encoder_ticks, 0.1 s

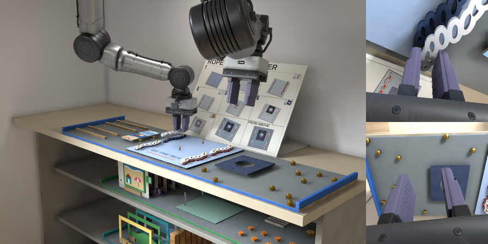R joints -39 33 -10 140 24 -107 22, 106 -283 217, -26 -5 -97, -17 99 0, 36. L joints 10 26 -61 94 20 -78 82, 295 128 46, 2 5 -100, -40 91 4, 18. Torso joints 685. Base. Camera -747 -977 415, 67 71 -22, 72 -69 0
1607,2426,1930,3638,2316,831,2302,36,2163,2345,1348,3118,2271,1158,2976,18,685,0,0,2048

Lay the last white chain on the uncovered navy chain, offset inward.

1607,2426,1930,3638,2316,831,2302,36,2164,2335,1345,3112,2260,1154,2981,0,685,0,0,2048
